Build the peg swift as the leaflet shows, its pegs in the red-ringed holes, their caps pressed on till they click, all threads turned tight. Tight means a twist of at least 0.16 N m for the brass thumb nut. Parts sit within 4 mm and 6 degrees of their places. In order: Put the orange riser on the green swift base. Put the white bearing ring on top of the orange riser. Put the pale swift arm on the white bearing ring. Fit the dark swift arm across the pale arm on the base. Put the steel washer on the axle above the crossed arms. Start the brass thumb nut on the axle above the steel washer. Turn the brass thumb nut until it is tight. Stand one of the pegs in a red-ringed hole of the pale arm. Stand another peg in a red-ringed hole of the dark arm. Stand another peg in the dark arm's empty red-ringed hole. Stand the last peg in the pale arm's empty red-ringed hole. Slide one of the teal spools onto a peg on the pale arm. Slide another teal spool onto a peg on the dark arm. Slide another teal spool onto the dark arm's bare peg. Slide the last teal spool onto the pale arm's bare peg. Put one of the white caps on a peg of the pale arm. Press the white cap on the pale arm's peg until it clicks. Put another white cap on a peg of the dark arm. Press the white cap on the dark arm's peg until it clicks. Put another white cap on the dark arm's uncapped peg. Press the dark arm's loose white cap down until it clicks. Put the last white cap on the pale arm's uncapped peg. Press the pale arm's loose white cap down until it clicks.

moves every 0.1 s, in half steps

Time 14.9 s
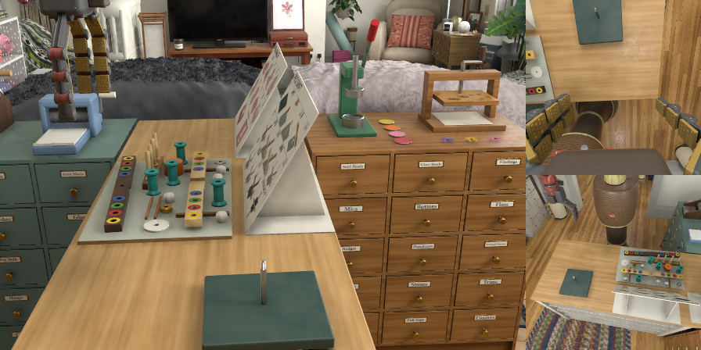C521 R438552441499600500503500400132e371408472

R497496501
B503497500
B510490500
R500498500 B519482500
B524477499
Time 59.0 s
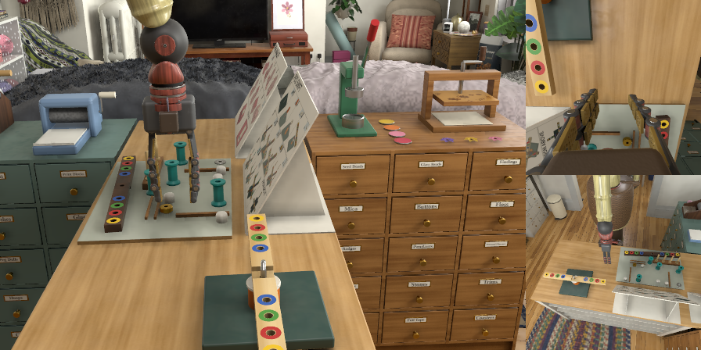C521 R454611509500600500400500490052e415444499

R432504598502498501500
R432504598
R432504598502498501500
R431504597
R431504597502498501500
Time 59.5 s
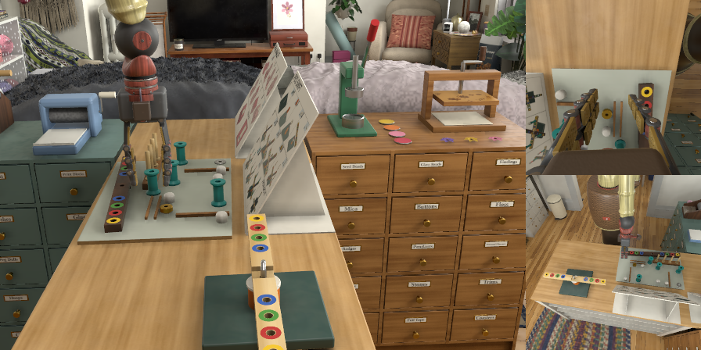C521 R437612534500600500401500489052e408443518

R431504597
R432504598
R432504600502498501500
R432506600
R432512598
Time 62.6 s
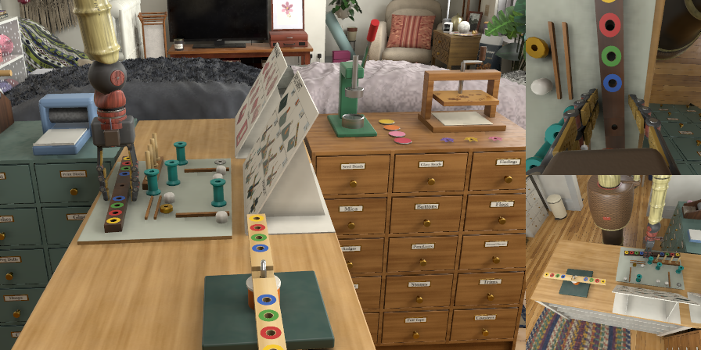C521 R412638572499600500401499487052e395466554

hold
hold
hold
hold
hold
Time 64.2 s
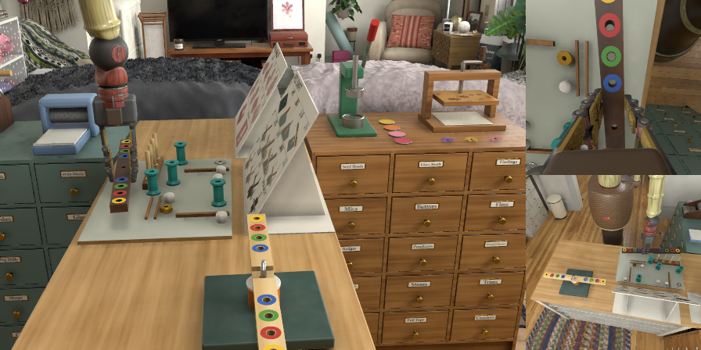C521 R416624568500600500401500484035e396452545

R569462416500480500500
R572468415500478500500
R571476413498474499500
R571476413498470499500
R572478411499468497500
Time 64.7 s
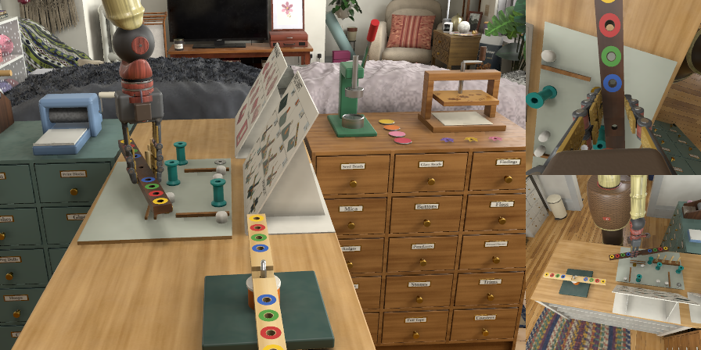C521 R433617547499600500407499464035e406447527

R572480411499466497500
R571480413498462499500
R569480416498460499500
R567482420499460497500
R562482422499462497500
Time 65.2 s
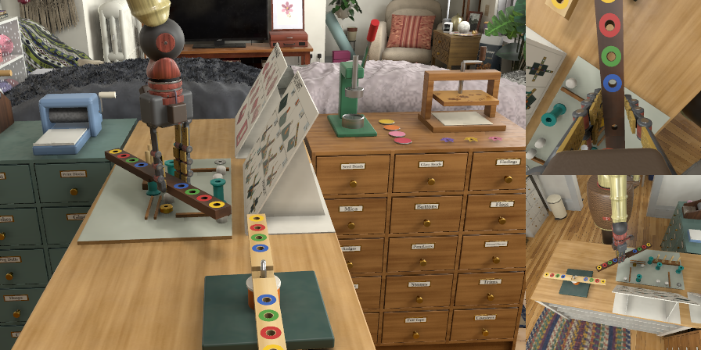C521 R453612523499600500425500433035e414445510

R562482422498462499500
R561480423500462500500
R564482423500462500500
R562482422500462500500
R567480420498460499500
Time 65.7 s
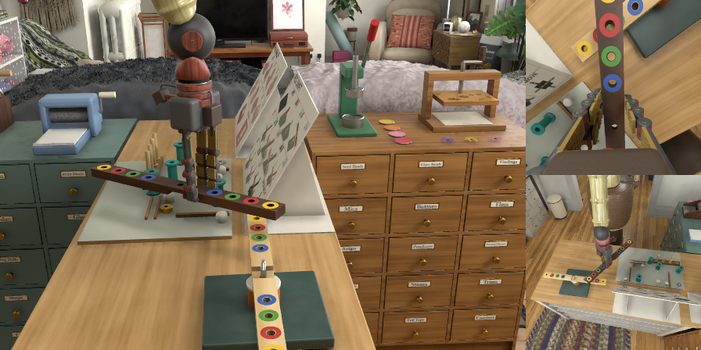C521 R469608504499600500452500412035e419446497

R567480417498462499500
R570480414499464497500
R569478412501466498500
R571478413500468500500
R571478413498470499500
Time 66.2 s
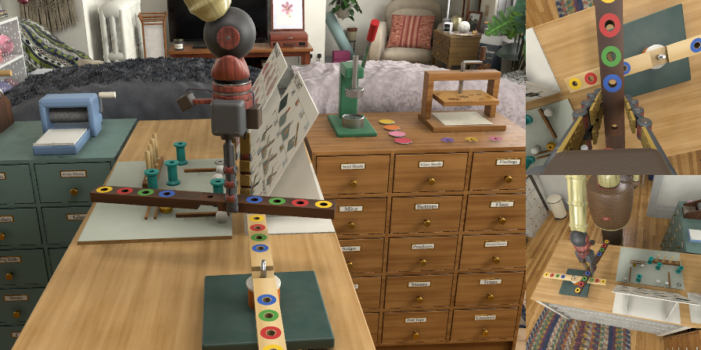C521 R485604485500600501480501402035e424449483

R571480413498474499500
R568482414499476497500
R568488415498478499500
R563500420498482499500
R545524442498488499500
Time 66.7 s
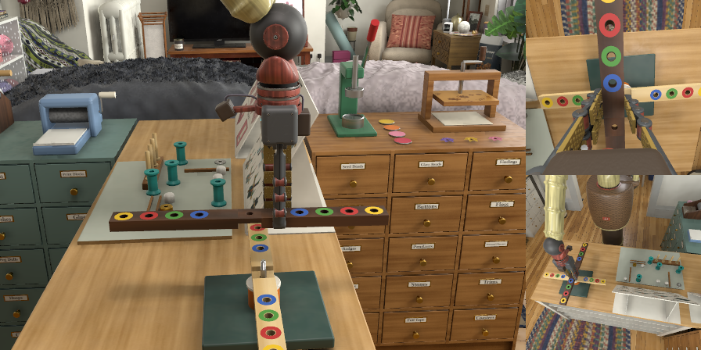C521 R505602461499600500504500400035e430458471

R525544468501494498500
R507554490
R500548500
R496528504498500499500
R496508504
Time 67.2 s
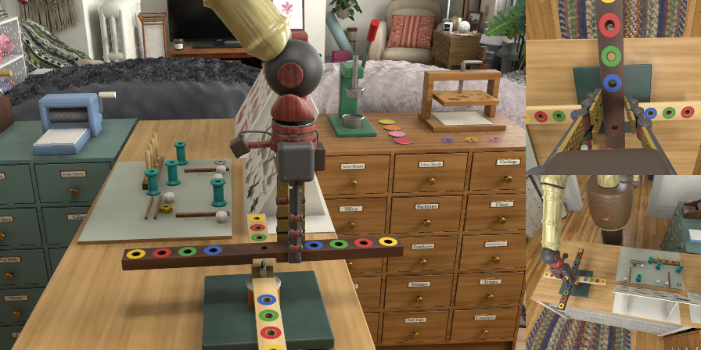C521 R509614456500600500506500400035e434469468

hold
hold
hold
R498508499
R496520500
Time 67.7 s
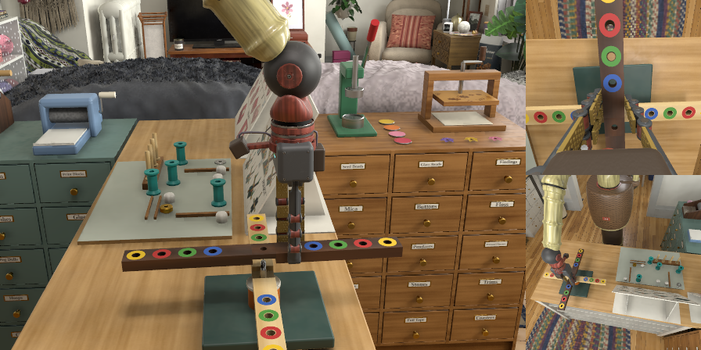C521 R508614457500600500506500400035e434470468

R494528499500502500500
R497524501
hold
R497502501
hold
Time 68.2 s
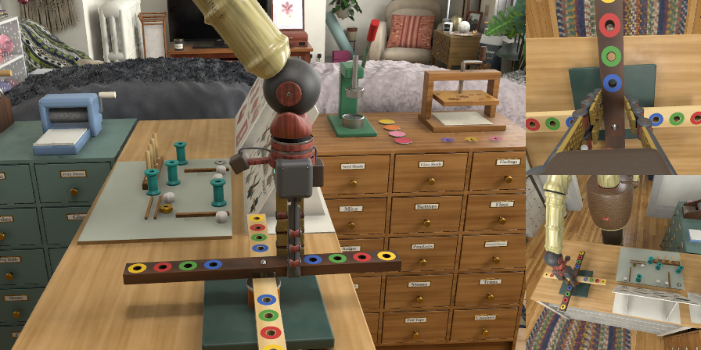C521 R508620457500600500506500400035e435474468

hold
R497494501
hold
R497494501
hold
R497494501
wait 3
R497498501
R498502499
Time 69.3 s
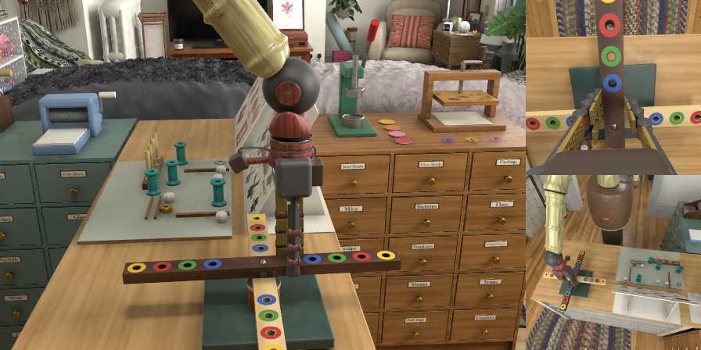C521 R508620457500600500506500400035e435473468

R498504499
hold
R499498502
R497498501
hold
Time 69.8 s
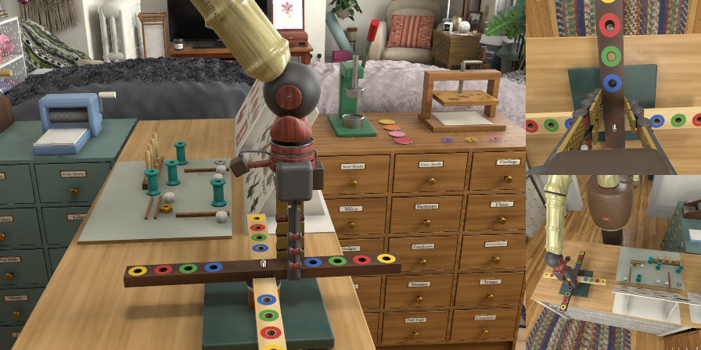C521 R508621457500600500506500400035e436475468

R497498501
hold
hold
hold
R496494500490500497500
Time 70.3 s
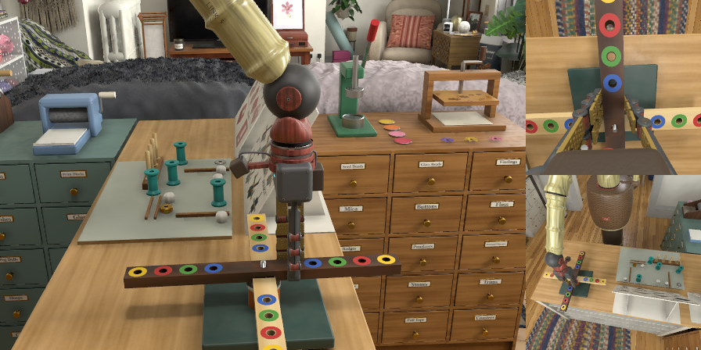C521 R508622457500600500506500400035e436475468

R495494502483500494500
R496496503
R496498503
Re513508502
R500498500500500500500
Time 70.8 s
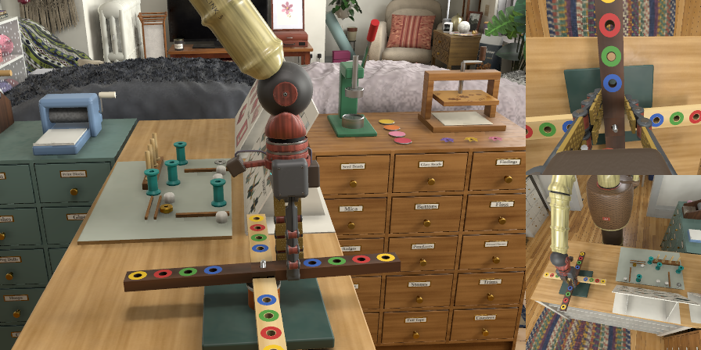C521 R508622457503600493506492400035e435473471

R499498502
hold
R498496504502500501500
R498496504504500502500
R499498502508500502500
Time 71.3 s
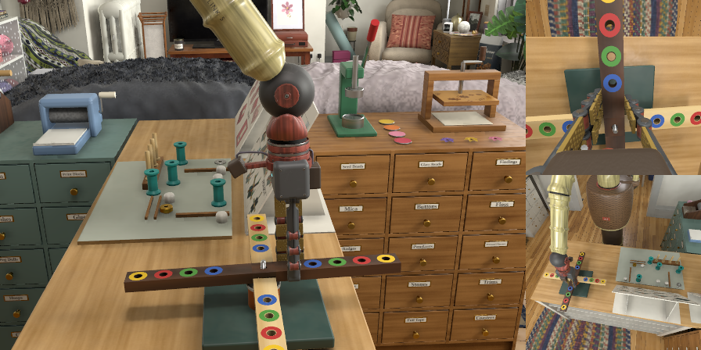C521 R508622457502600494506494400035e436474471

R497498501508502502500
R497500501510502503500
R497502501507500504500
R497506501
R497508501
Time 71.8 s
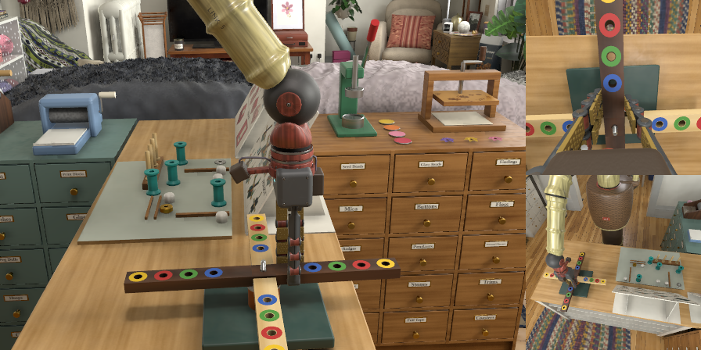C521 R508624457500600500506500400035e437476468

R497502501500500500500
hold
hold
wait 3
R498498499
hold
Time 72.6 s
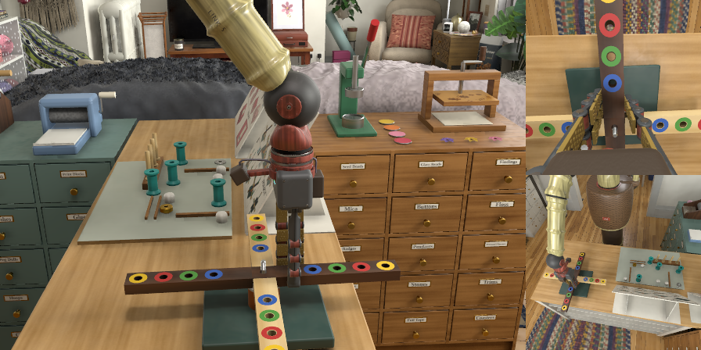C521 R508625457500600500506500400035e437477468

hold
R497498501500498500517
hold
hold
hold
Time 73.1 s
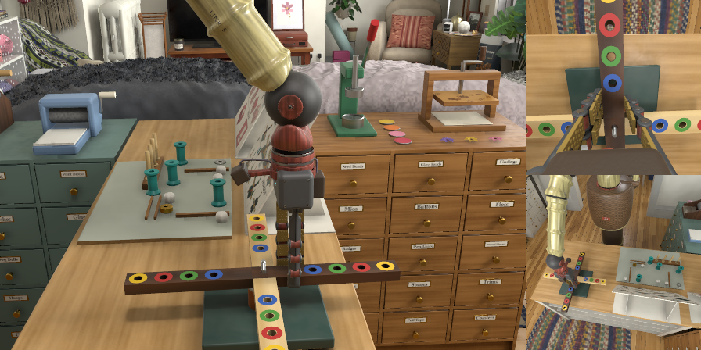C521 R508625457499600500507500400036e437478468

hold
hold
hold
hold
hold
hold
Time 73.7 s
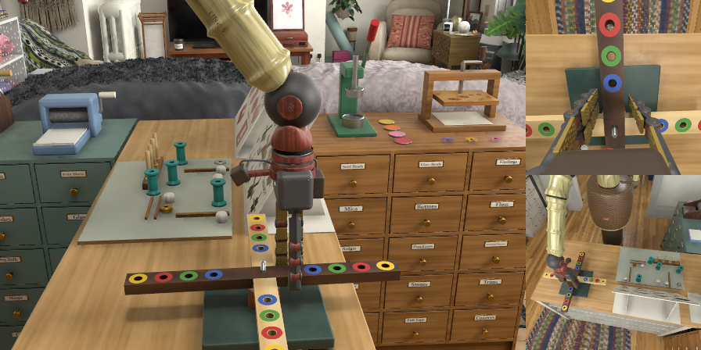C521 R508625457500600500507500400052e437478468

R497470501
R496444503
R495424513
R488426532
R484438563
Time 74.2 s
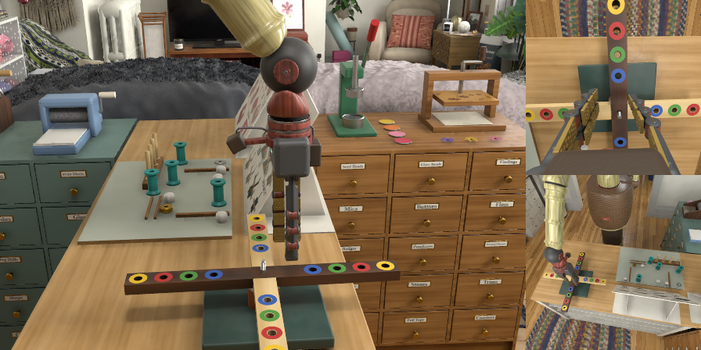C521 R507611461500600500507500400052e434467470

R479456590500500500496
R472478609
R472488613
R472496613
R473498612
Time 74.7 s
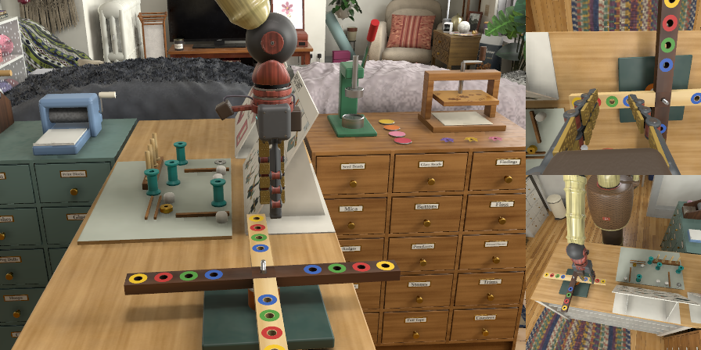C521 R501607488500600499507499400052e431458485

R471504611
R471504611
R471502611
R471500611502502501500
R472502609
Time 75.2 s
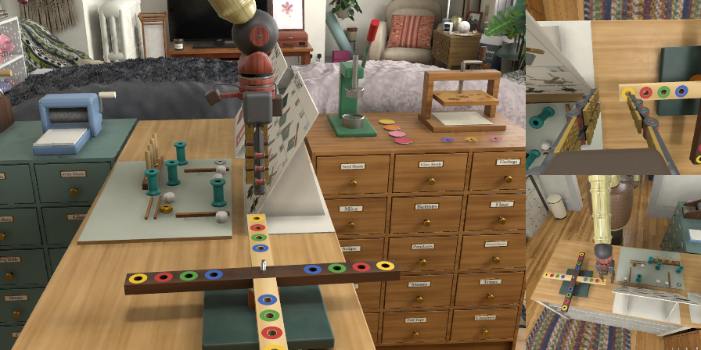C521 R494609517500600499506499400048e428457502

R473502610
R472502609
R473502612503500499500
R471502611
R471502611
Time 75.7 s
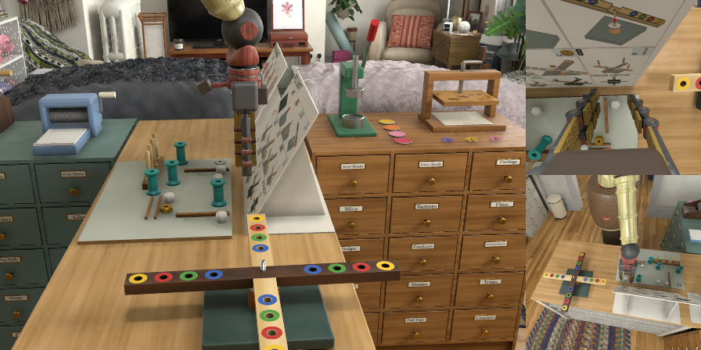C521 R488610546500600499506499400048e424459519

R472500609
R472502609
R473502612
R471502611
R471502611
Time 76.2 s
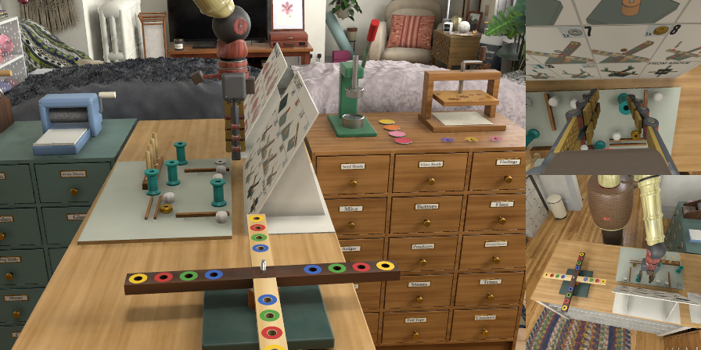C521 R481612574500600499506499400048e419464535

R472500609
R472502609
R472502609
R471500611
R471500611
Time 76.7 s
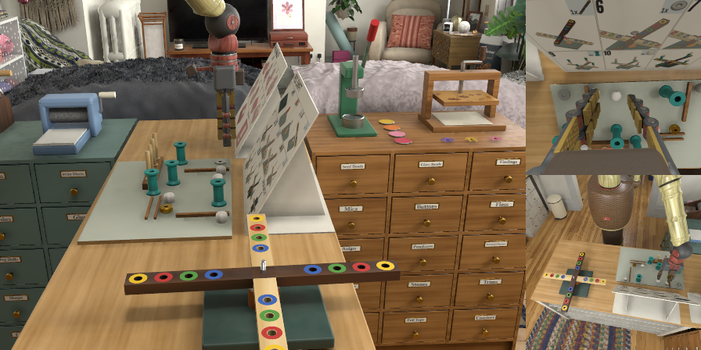C521 R475613600500600499506499400048e413473550

R473500610
R472504609
R471510606
R473518598503502499500
R480530571
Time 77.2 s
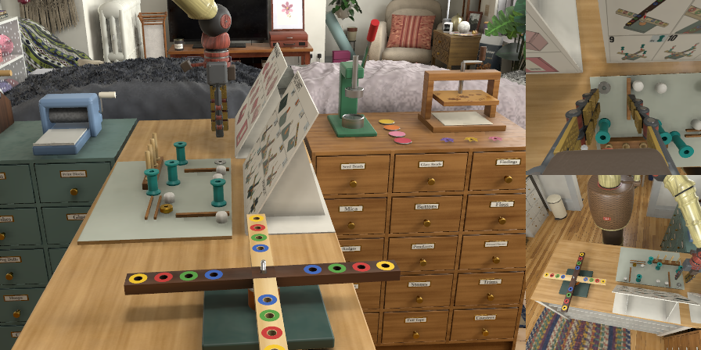C521 R468617630500600499505499400048e407488564

R488534541
R495522515
hold
hold
hold
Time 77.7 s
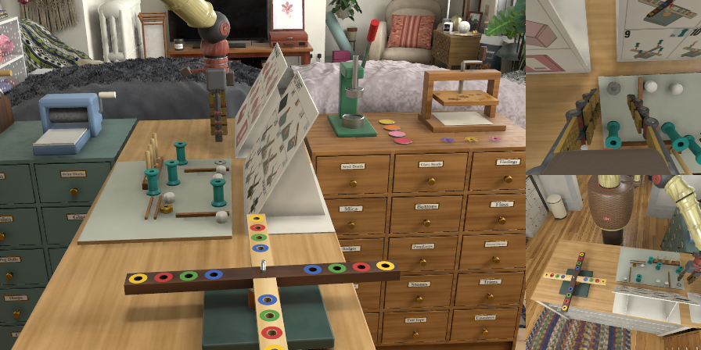C521 R468621634500600500505500400048e406496566

hold
hold
R497496496
R498496495
hold
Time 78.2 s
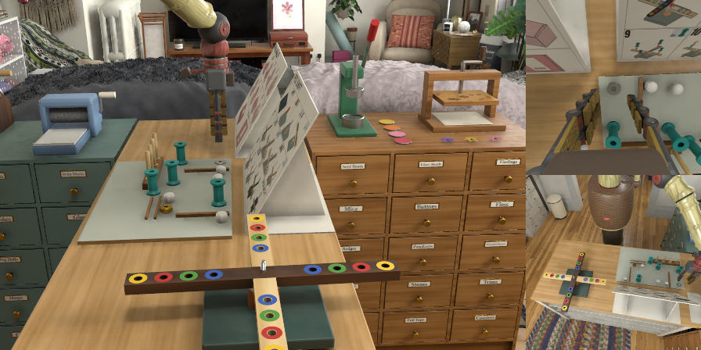C521 R468622634500600500505500400048e406496566

R498494495
hold
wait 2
R497512496
R496530496
R494548495
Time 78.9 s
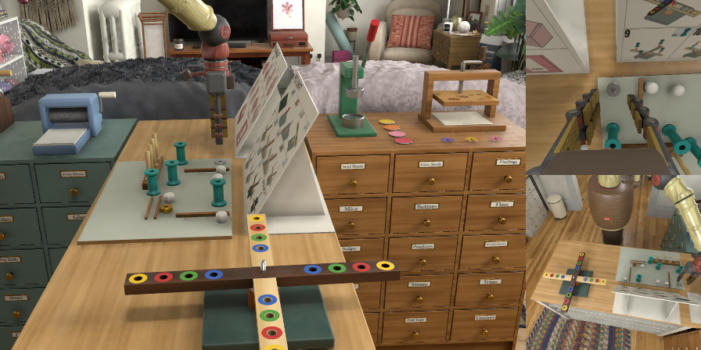C521 R468625633500600500505500400048e407499566

R498550499
R497550496
R496544496
R497532496
R497522496
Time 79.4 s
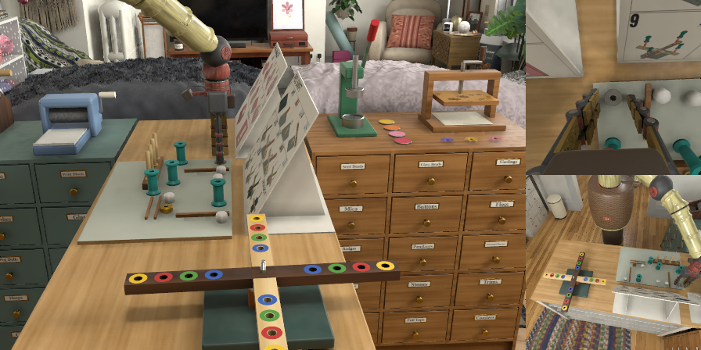C521 R468637634500600500505500400048e406512566

R496510496
hold
hold
R496496496500500500474
hold
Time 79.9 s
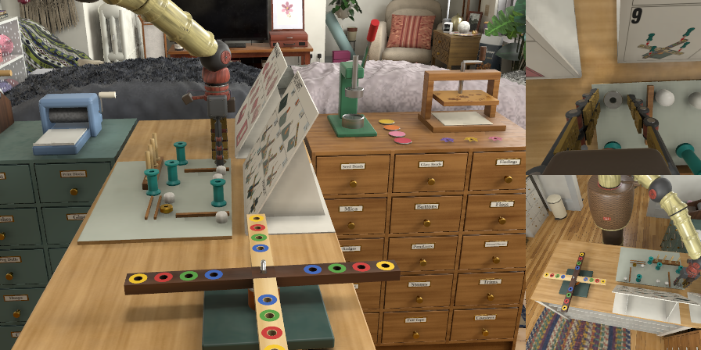C521 R468639634500600500505500400048e406514566

hold
hold
hold
hold
hold
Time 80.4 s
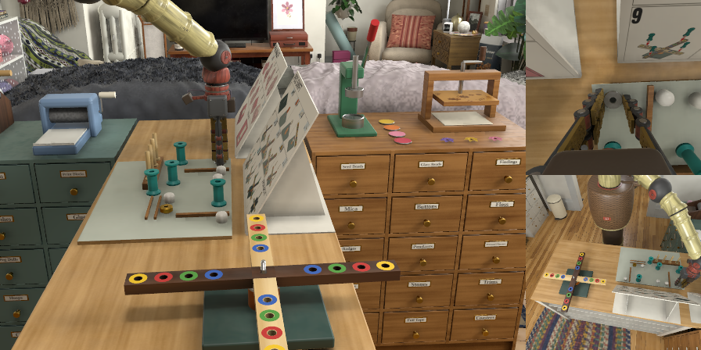C521 R468639634500600500505500400032e406515566

hold
hold
hold
R497472487
R500450473
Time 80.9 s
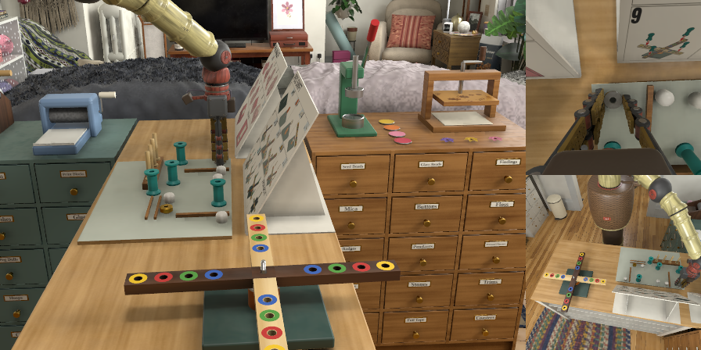C521 R467639633500600500505500400031e407513566

R508432444
R511438412
R514450393
R517462387
R516476385
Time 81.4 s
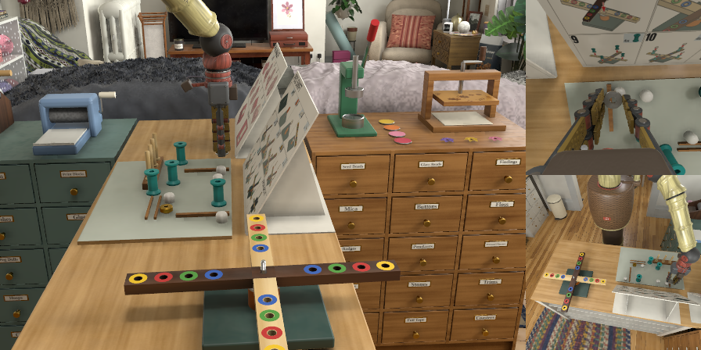C521 R470626615500600501505501400031e411486557

R517480383
R517482383
R517480383
R517482383
R517482383
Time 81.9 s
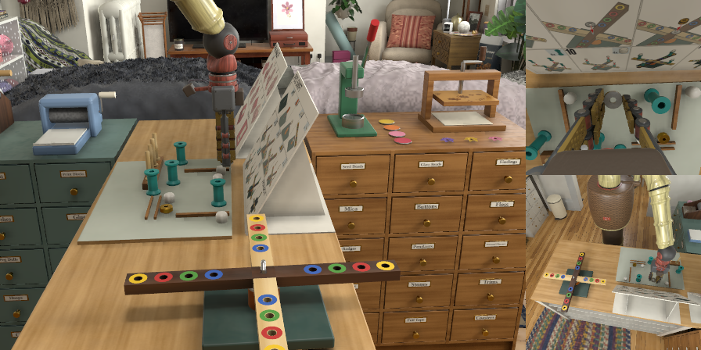C521 R476622583500600501505501400031e417472543

R517482383
R517482383
R518482384
R516482385
R518482386
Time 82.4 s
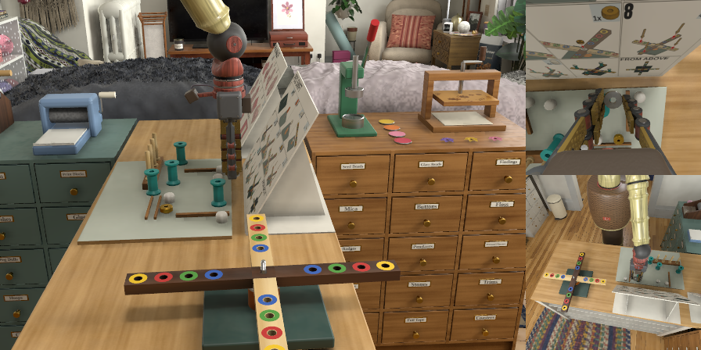C521 R480618554500600501505501400031e422464526

R517482383
R517482383
R517482383
R516482385
R516482385
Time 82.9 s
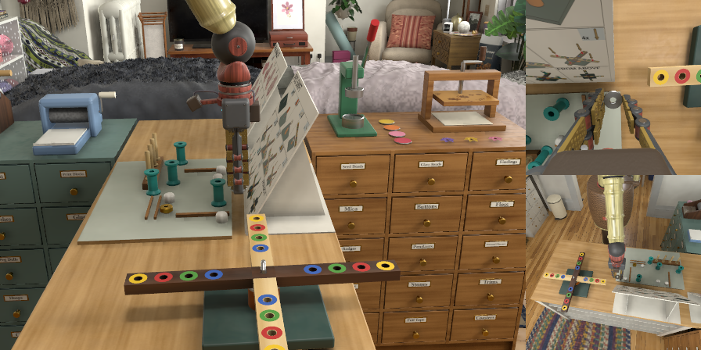C521 R485614525500600501505501400031e425458509

R518482384
R518484384
R518482384
R516482385
R516482385
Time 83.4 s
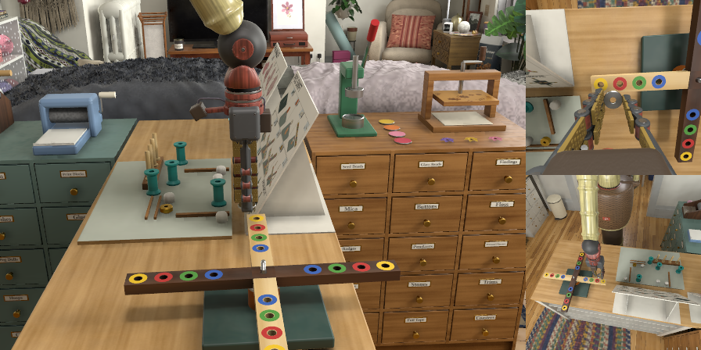C521 R489611499500600501505501400031e427456491

R516482385
R517482383
R517484383
R518492386
R516500394
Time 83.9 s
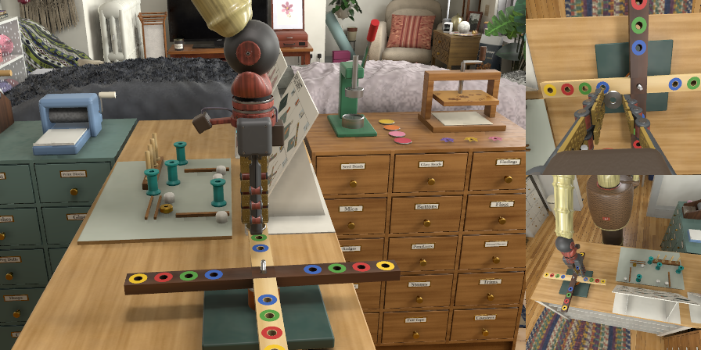C521 R494608467500600501505501400031e428456474

R510516422
R505526455
R501520485
R499506497
R499496502498500499500
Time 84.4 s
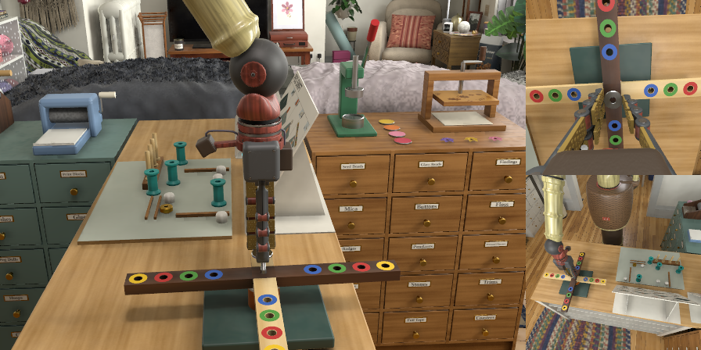C521 R496612455500600501505501400031e429461467

hold
R497496501
R499500502
R499506502
R501508503
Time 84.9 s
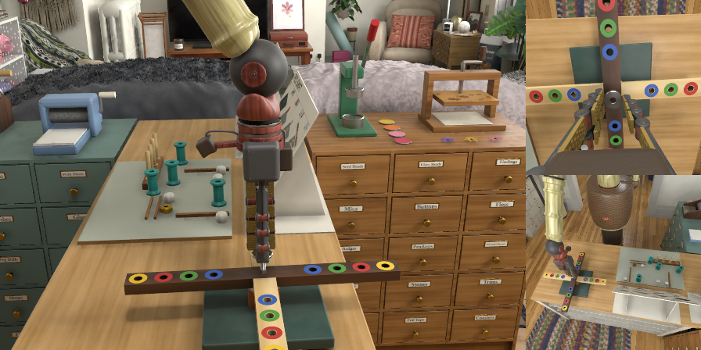C521 R496613456500600500505500400031e430462467

hold
hold
hold
hold
R498496499
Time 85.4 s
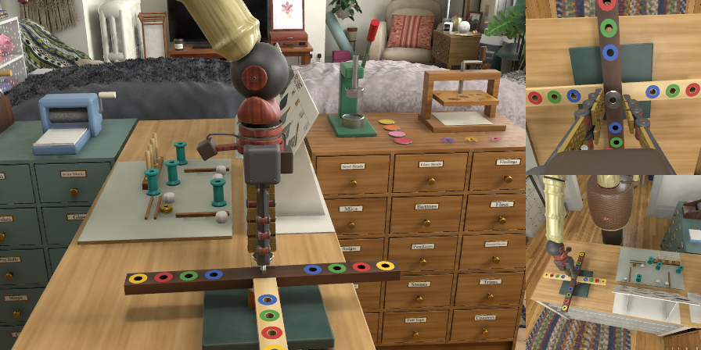C521 R497614456500600500505500400031e430463467

hold
R498500499
R498508499
R497516501
R497522501
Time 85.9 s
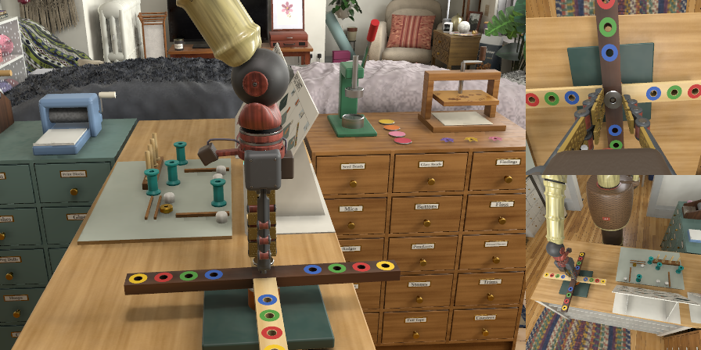C521 R497617456500600500505500400031e431464467

R497522501
R498520499
R500510500
hold
R497498501
hold
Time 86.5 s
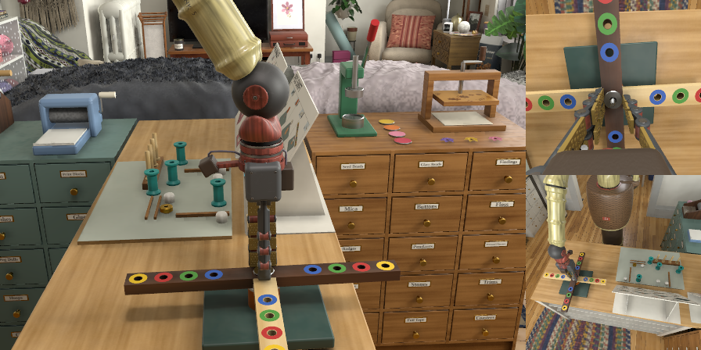C521 R497621456500600500505500400031e432468467

hold
hold
hold
R496498503
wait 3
R497498501500500500516
hold
hold
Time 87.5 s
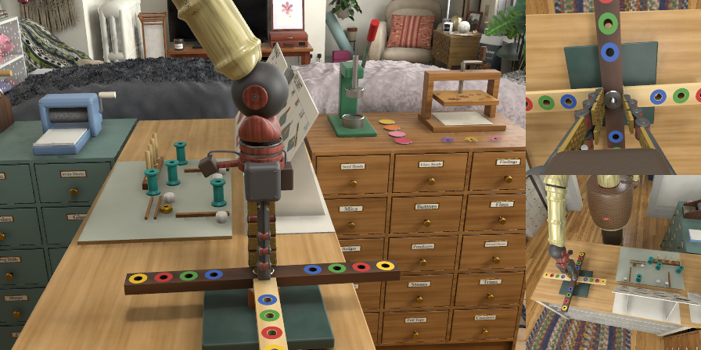C521 R497621456500600500505500400031e432468467

hold
hold
hold
hold
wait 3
R497472501
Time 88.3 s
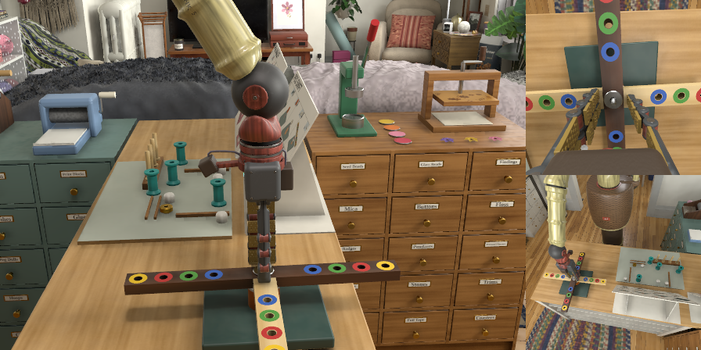C521 R497621456500600500505500400047e432468467

R496446504
R488428519501494498500
R473436540500488500497
R458454570500480500500
R448474595499474502500
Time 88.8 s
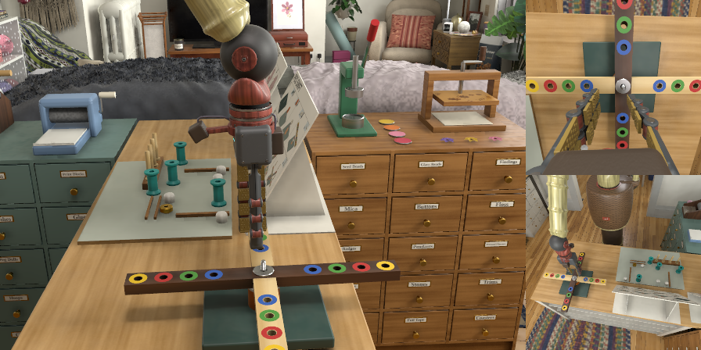C521 R492608463500600500513500401048e427455472

R440494604499468502500
R441504603500462500500
R443508595502460501500
R447506587502460501500
R453506579502458501500
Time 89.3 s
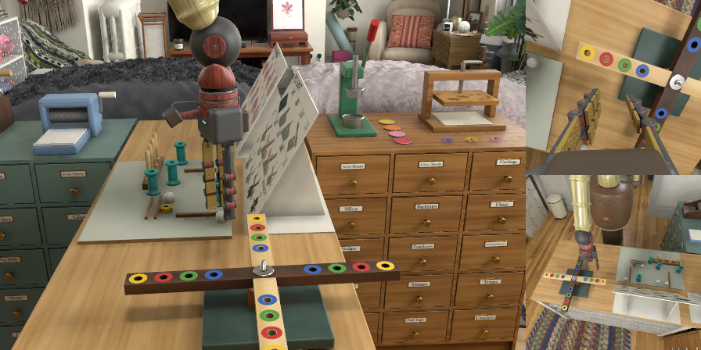C521 R478608489500600500543500410045e422449487

R456506574500458500500
R458506570500458500500
R459506569502460501500
R457506568502460501500
R459504569502460501500
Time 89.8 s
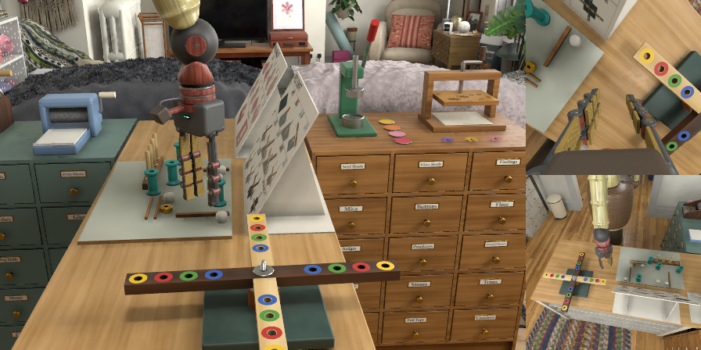C521 R468611507500600500573500431045e419448499

R456504570502458501500
R454506573502458501500
R453506579500458500500
R449508584500460500500
R445508591503460499500
